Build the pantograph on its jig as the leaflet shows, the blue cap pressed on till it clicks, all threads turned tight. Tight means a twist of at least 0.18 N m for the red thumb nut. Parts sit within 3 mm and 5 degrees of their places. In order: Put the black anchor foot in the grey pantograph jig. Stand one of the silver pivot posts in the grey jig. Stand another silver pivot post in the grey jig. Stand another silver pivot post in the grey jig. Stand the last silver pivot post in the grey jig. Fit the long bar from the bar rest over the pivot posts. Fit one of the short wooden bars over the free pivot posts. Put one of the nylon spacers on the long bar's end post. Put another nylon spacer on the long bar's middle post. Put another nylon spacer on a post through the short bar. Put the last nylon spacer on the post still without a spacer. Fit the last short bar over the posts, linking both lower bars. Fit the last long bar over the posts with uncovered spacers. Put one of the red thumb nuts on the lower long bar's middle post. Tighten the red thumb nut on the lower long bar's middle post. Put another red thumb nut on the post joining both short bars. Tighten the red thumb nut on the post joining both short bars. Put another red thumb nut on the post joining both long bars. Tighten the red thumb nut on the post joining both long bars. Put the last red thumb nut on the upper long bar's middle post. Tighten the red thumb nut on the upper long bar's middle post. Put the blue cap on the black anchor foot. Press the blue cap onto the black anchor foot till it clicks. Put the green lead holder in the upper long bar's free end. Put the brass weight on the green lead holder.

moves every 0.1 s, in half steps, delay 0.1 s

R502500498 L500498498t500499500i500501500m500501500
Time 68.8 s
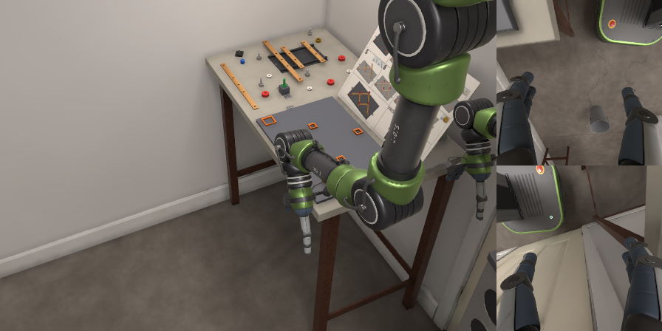C543 R634765499500600500479500598126t500425646i512574647m488574647e663679442 L520765472500600500521500402126t500575645i512426647m488426647e554679418

R509510484 L496488490504502504500t500491500i500509500m500509500
R520528459496502498500 L489472476512502509500t500488500i500512500m500512500
R533546428492502496500 L476456451515506517500t500489500i500511500m500511500
R542556406490502494500 L460446424513508521500t500489500i500511500m500511500
R549560392488502495500 L448442406507512522500t500489500i500511500m500511500
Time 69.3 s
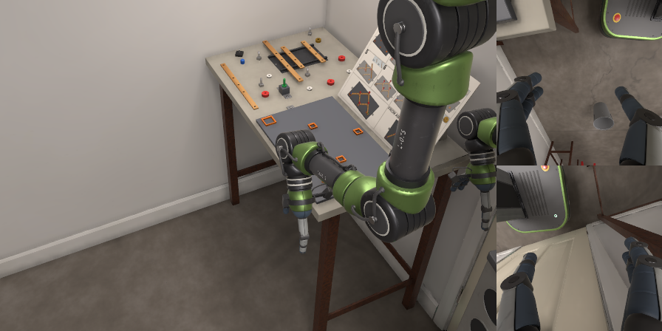C543 R638772489502600496480504598126t500425646i512574647m488574647e665680436 L515758465492599507518509402105t500562646i512439647m488439647e560679407

R553556385488502493500 L441440399499512518500t500489500i500511500m500511500
R553550383486502493500 L437440399491514512500t500489500i500511500m500511500
R553544383484502493500 L435440399484514503500t500489500i500511500m500511500
R553540381482500493500 L440446409484512495500t500489500i500511500m500511500
R554534379482500491500 L450454420483510489500t500489500i500511500m500511500
